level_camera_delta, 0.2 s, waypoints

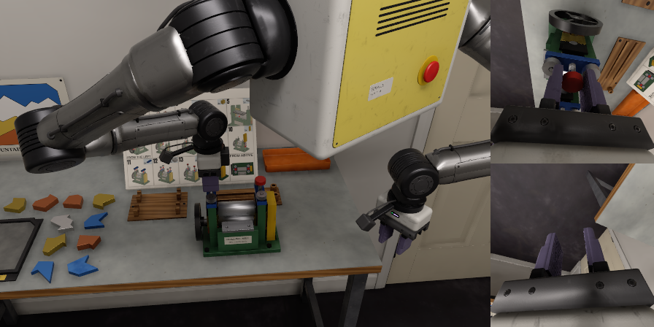R 311 641 633, 0 100 -1, -63 1 78, 32. L -89 631 822, 0 100 0, -8 0 100, 26. Base. Camera 830, 0 57 82, 100 1 0

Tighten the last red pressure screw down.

R500500500 L499500500500551501474 B500500500
